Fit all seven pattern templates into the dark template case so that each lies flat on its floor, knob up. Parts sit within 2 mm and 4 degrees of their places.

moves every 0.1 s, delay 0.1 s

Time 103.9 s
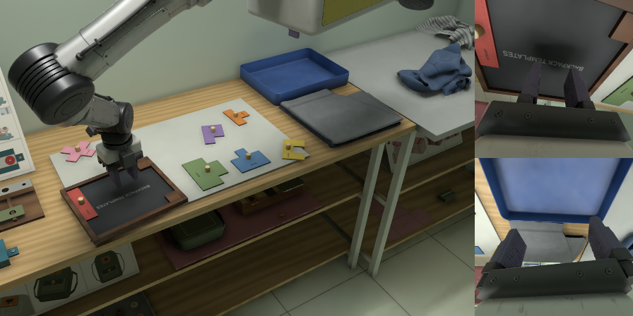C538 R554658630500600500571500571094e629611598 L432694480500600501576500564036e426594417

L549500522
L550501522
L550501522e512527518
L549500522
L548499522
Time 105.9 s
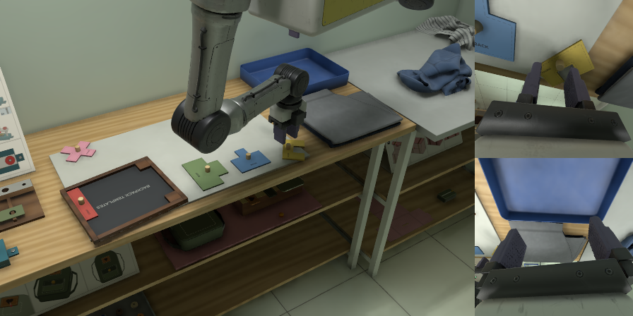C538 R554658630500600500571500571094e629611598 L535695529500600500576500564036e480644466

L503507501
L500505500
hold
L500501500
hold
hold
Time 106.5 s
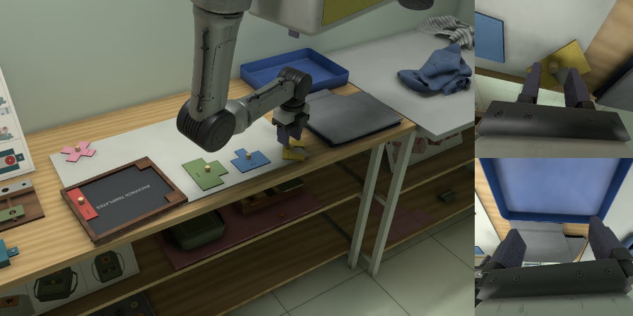C538 R554658630500600500571500571094e629611598 L536698529500600501576500564036e483644468

hold
L500506500499500500500
L500512500499500500488
L500512500
L500510499
L500506500
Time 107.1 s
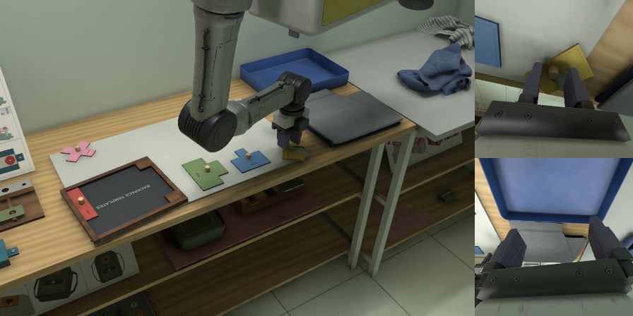C538 R554658630500600500571500571094e629611598 L536702529500600500576500564030e484644468

L500502500
hold
L499500500500500500476
hold
hold
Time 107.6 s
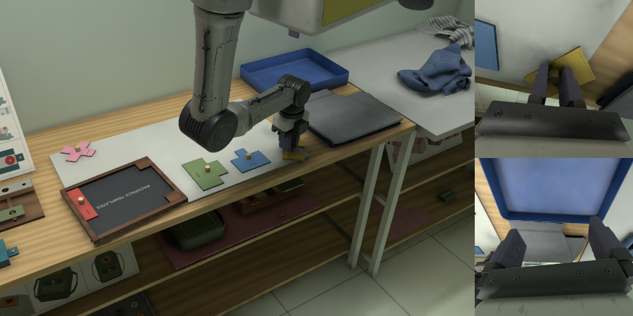C538 R554658630500600500571500571094e629611598 L536703529500600500576500564015e484644468

hold
hold
hold
L500494500
L500488500e496499501
L498483499500501500500e493498501
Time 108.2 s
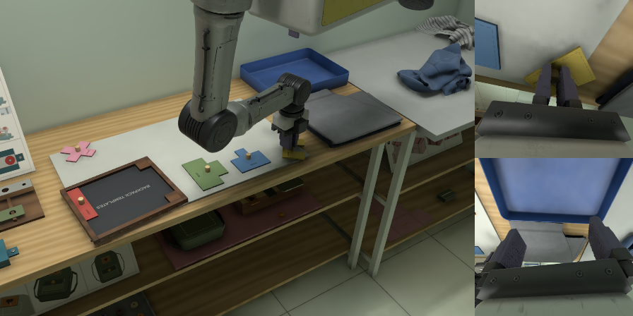C538 R554658630500600500571500571094e629611598 L536702529500600500576500564012e484644468

L493480498e490498498
L483482494500503500500
L472486491500505500500
L461493488500507500500
L454498486500509500500
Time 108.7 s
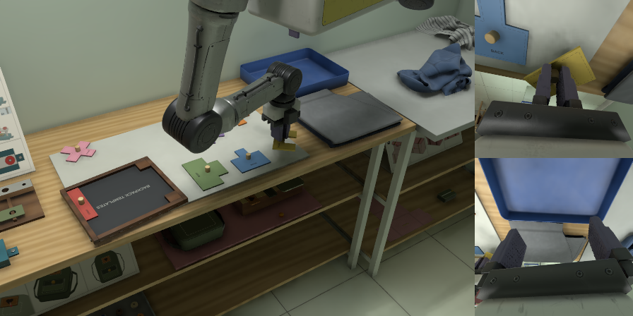C538 R554658630500600500571500571094e629611598 L527693526500600500580500560012e475643465

L451500485500509500500e456485483
L451500484500509501500e457482483
L451500485500509500500e460480482
L452501485499509500500
L451501485500509500500
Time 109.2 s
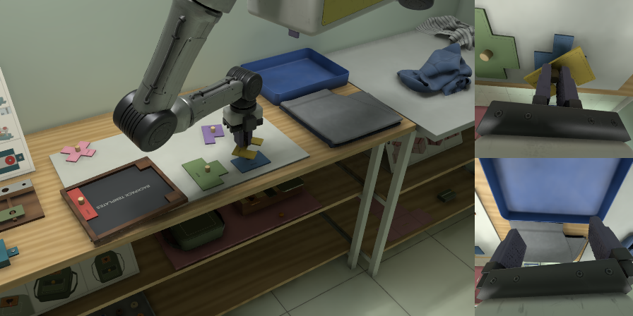C538 R554658630500600500571500571094e629611598 L500693517500600500589500545012e453634454

L451500485500509500500
L451500484500509500500
L451500484500509500500
L451500484500509501500e472471483
L451500485500509501500
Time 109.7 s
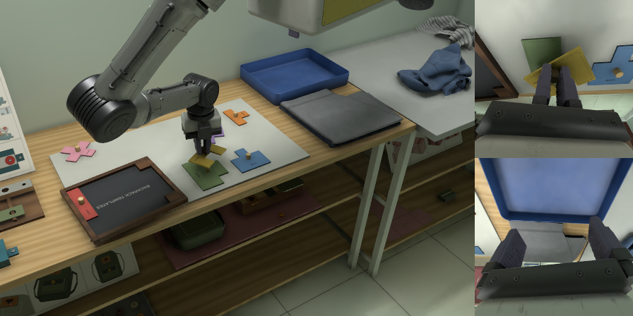C538 R554658630500600500571500571094e629611598 L474693508500600500596500528012e436620443

L451500485500509500500
L451500484500509500500
L451500484499509500500
L451500485500509500500
L451500485500509500500
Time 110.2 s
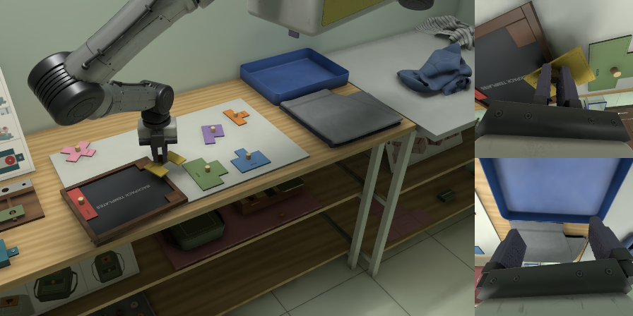C538 R554658630500600500571500571094e629611598 L447693499500600500599500511012e425605434

L451500484500509500500
L451500485500509501500
L452500485500509501500
L456500486500508500500e493484497
L462501488500507500500e494487500
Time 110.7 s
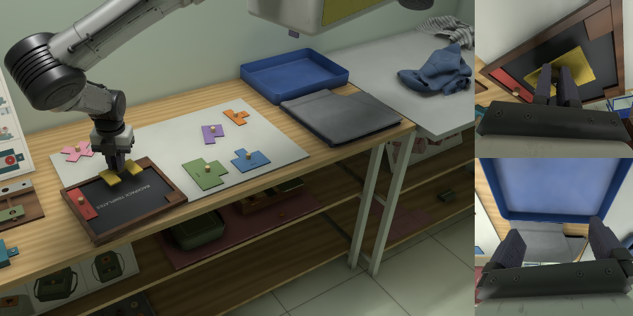C538 R554658630500600500571500571094e629611598 L420693490499600500600501494012e420594428

L474502492500505500500
L486504495500503500500
L494506497
L499507500
L500506500
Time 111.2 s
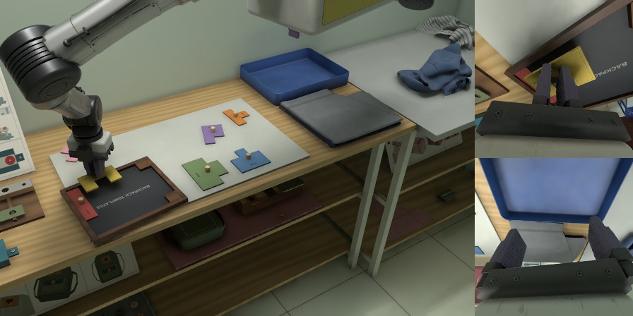C538 R554658630500600500571500571094e629611598 L410695486500600500599500488012e419591429

L500503500
L500501500
hold
hold
L501503500
L501505500
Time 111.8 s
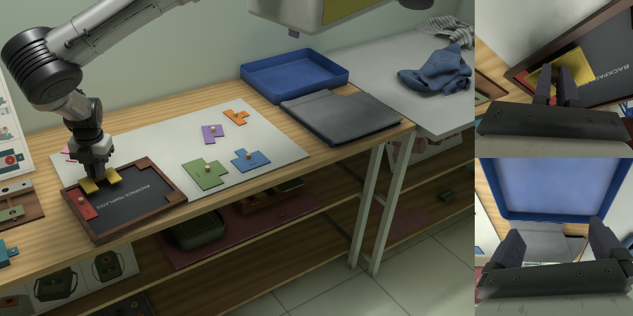C538 R554658630500600500571500571094e629611598 L410696486500600500599500488012e419592429

L500507500
L500509500500501500500
L500509500
L500508500
L499506500
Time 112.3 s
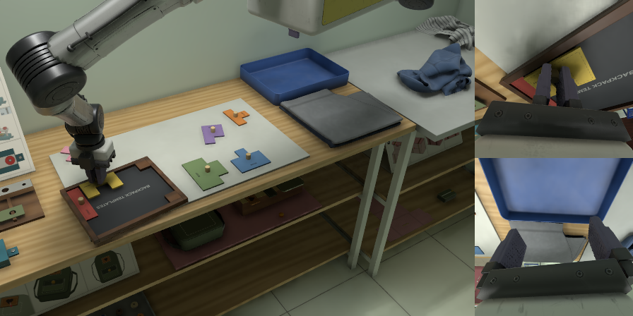C538 R554658630500600500571500571094e629611598 L410701486500600500599500487012e420595431

L498504500
L498502500
L499501500
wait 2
L500501501
L499501501500499500512
hold
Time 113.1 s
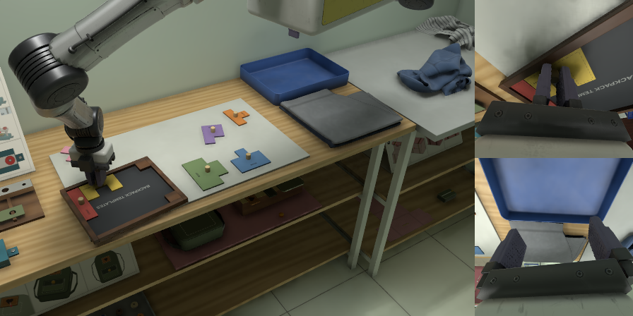C538 R554658630500600500571500571094e629611598 L410702486500600500599500487012e420596432

hold
hold
L500499500500500500512
L500496500
L500491500
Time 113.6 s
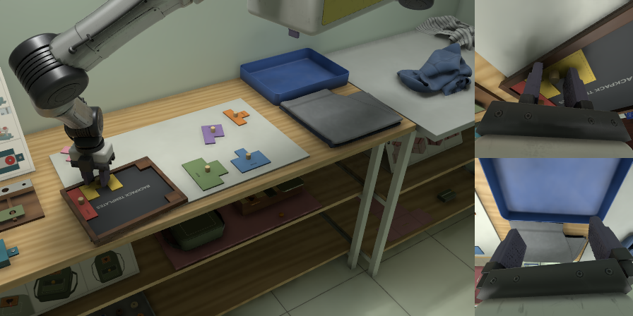C538 R554658630500600500571500571094e629611598 L409702487500600500599500488036e420596432

L502486502500498500500
L505484505500496500500
L514485512500489500500
L523489519500481500500
L532495527500474500500
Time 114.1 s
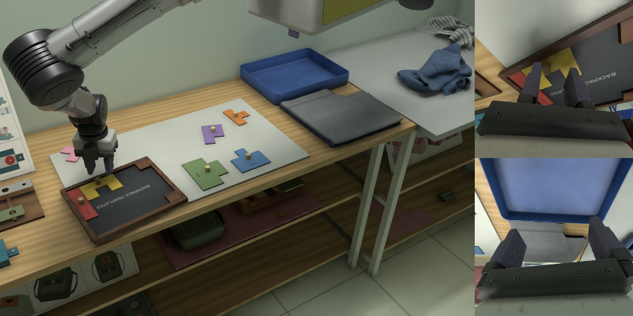C538 R554658630500600500571500571094e629611598 L414695490500600500600500500036e419593430

L537499532500470500500
L541500534500468500500
L541500534500467500500e509525521
L540500534500466500500
L539500534500466500500
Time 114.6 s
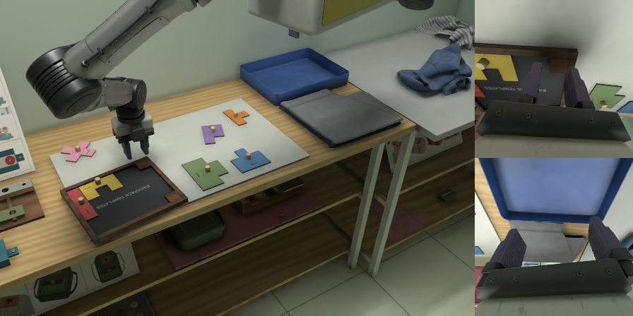C538 R554659630500600500571500571094e629611598 L434694508499600499583501555036e423604438

L541500534500467500500
L541501534501467500500
L540500534501466500500e524528526
L540500534500466500500
L539500534500467500500
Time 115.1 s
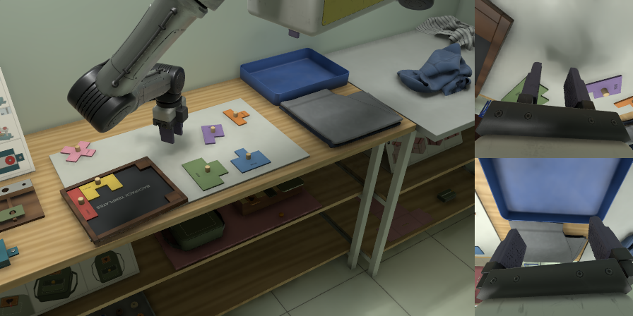C538 R554658630500600500571500571094e629611598 L456694528499600500534500594036e434620451

L540501534501467500500
L539501533501468500500e535524528
L537501531500469500500e535520528
L530502526500475500500e531515523
L523505519500482500500e525510517
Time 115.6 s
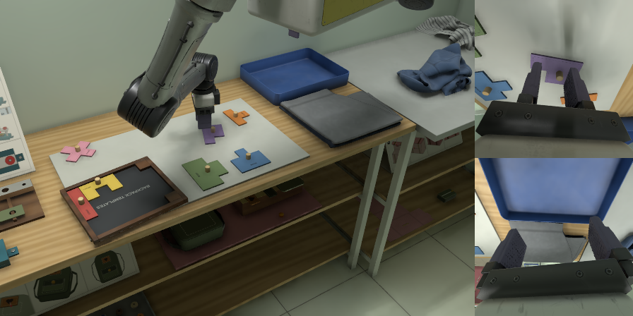C538 R554658630500600500571500571094e629611598 L476694546500600500475500597036e452634467

L512507510500490500500
L504507504501495500500
L500506501
L501504500
hold
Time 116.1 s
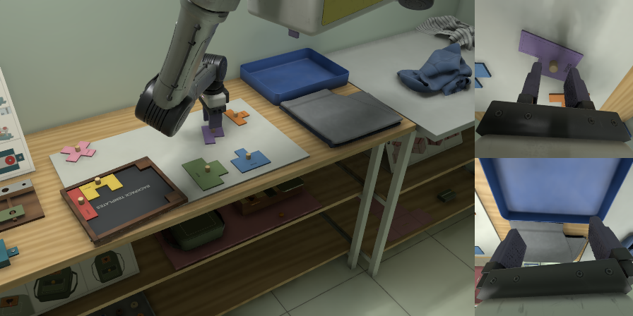C538 R554658630500600500571500571094e629611598 L481698550500600500461500592036e460637472

hold
hold
L499506499
L499512500500500500488
L500513500
L500510500
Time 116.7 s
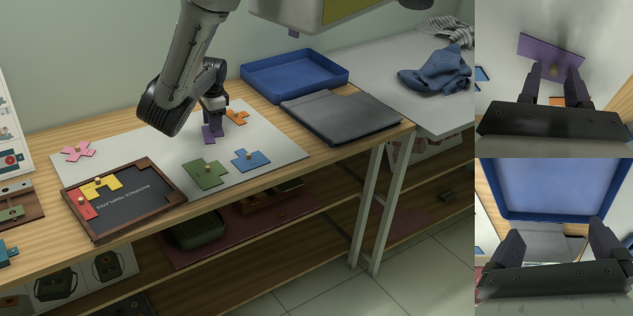C538 R554658630500600500571500571094e629611598 L481701550500600500461500592036e461638472

L500506500
hold
hold
L500499500500500500476
hold
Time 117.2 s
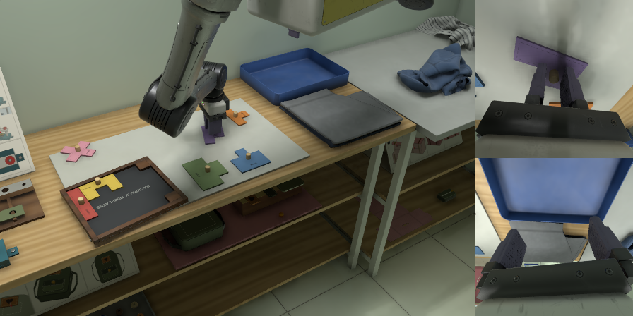C538 R554658630500600500571500571094e629611598 L481704550500600500461500592024e462638473

hold
hold
hold
hold
L500495500
L500489500500501500500
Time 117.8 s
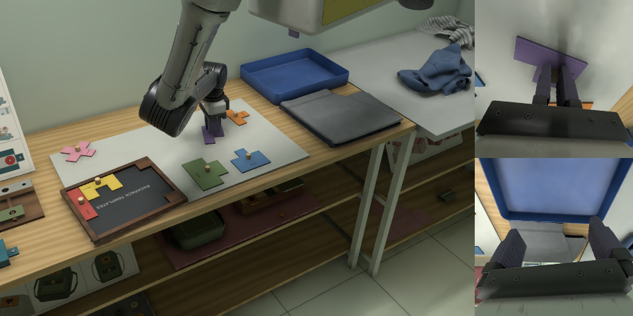C538 R554658630500600500571500571094e629611598 L481703550500600500461500592012e462638473

L498482498500502500500
L496479494500505500500
L490482484499512500500e478492487
L484487474499520500500
L476493464500528500500
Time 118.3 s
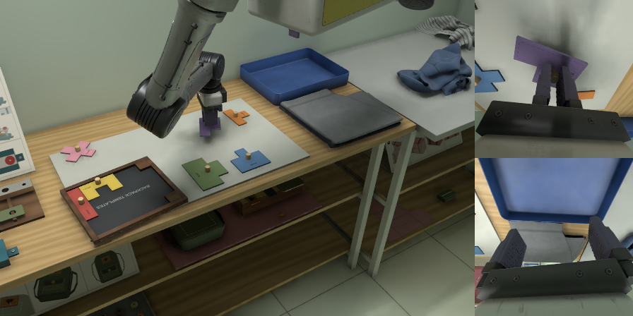C538 R554658630500600500571500571094e629611598 L478694545500600500475500597012e456636469

L473498458500533499500
L472500455499535499500
L471500455500536500500e465470466
L471500456500536500500e467467467
L471500455500535500500e472467468
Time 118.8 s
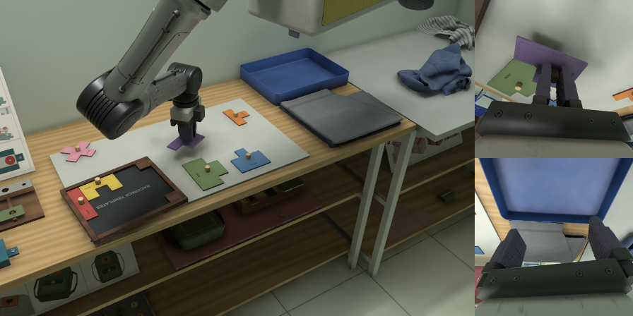C538 R554658630500600500571500571094e629611598 L464693521500600500538500593012e438624450

L471500455499536500500
L471500455499536500500
L471500456500536500500
L471500455500536500500
L471500455500535500500
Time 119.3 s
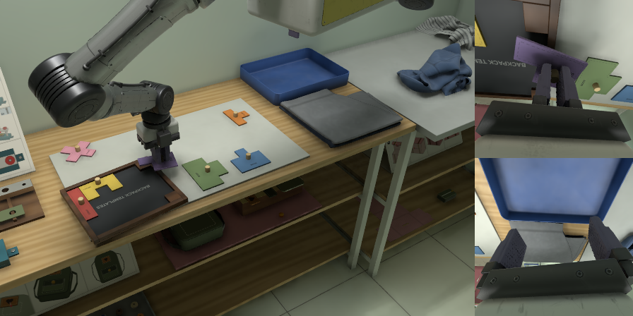C538 R554658630500600500571500571094e629611598 L448693496500600500588500548012e426605433

L472500455500535500500
L471500455499536500500
L471500455499536500500
L471500456500536500500
L472500456500536500500
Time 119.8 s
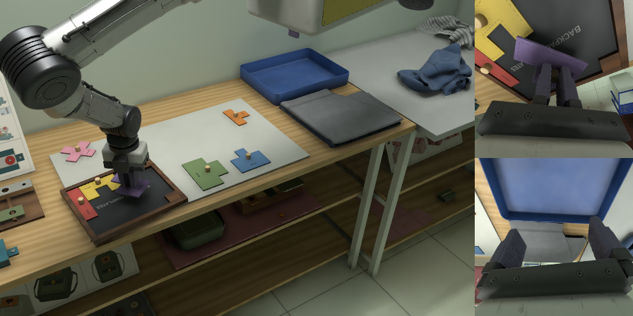C538 R554658630500600500571500571094e629611598 L433693471500600500598500482012e422588419

L474501459500533500500
L477501465500528500500
L485502476499520500500
L491504486499512500500
L496506495500505500500e498500503
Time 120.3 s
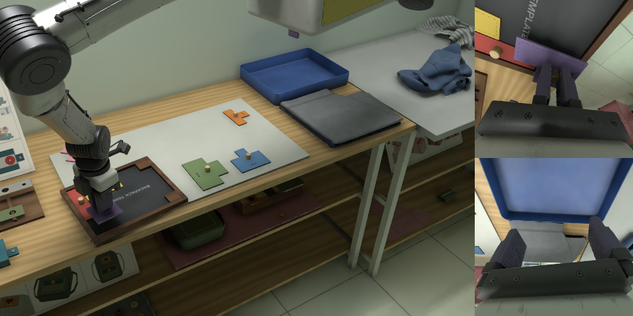C538 R554658630500600500571500571094e629611598 L421693453500600499578500437012e422577411

L499507499e498503505
L500505500
L501504500500501500500
hold
hold
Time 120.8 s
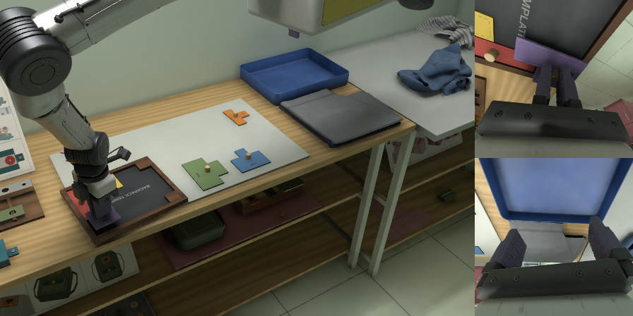C538 R554658630500600500571500571094e629611598 L421696452500600500575500434012e422578413

hold
L500502500
L500505500
L500507500
L500508500
L500508500
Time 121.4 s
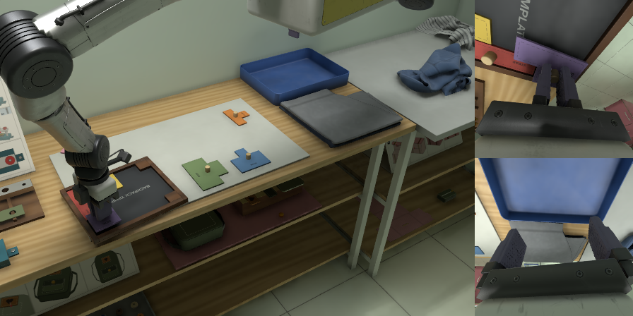C538 R554658630500600500571500571094e629611598 L421699452500600500575500434012e422580414

L500508500
L500506499
L500504499
L500503500
hold
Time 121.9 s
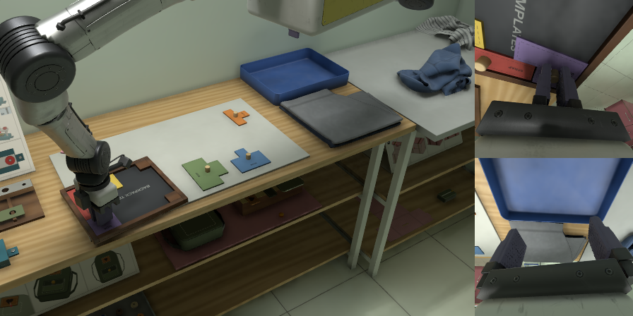C538 R554658630500600500571500571094e629611598 L421702452500600500575500434012e422582415

hold
L499500500500500500512
hold
hold
hold
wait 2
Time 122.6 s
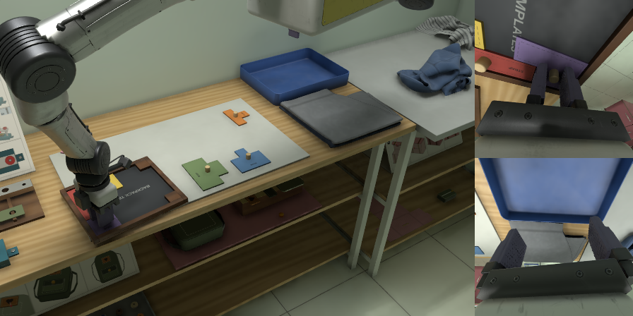C538 R554658630500600500571500571094e629611598 L421702452500600500575500434024e422583415

L500500500500500500512
L500496500
L501491500
L502486502
L506484505
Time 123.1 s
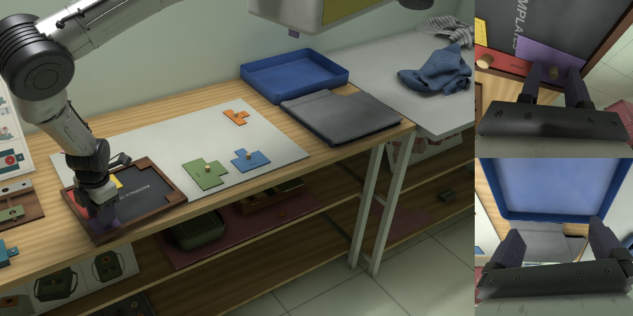C538 R554658630500600500571500571094e629611598 L421700452500600500575500434036e422581414

L515486512
L526490520
L535495528
L541499534
L543500536
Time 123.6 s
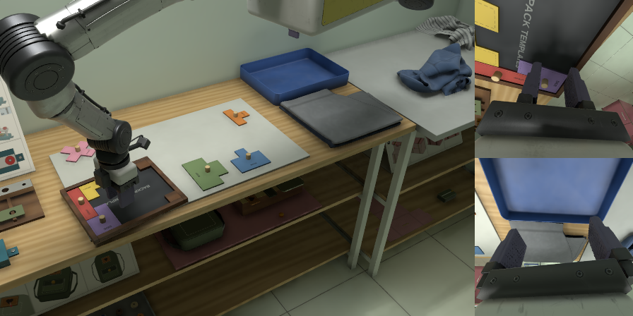C538 R554658630500600500571500571094e629611598 L433694462500600500575500434036e422581414

L543500536e500526522
L543501536e501528525
L543501536e504531526
L544500536e506532527
L544500535e509533530
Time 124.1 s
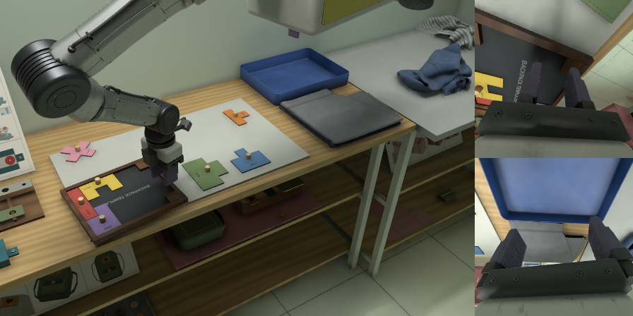C538 R554658630500600500571500571094e629611598 L457694483500600500575500434036e423596426

L543500535e511533532
L541501533
L533503527
L524506519
L513507511
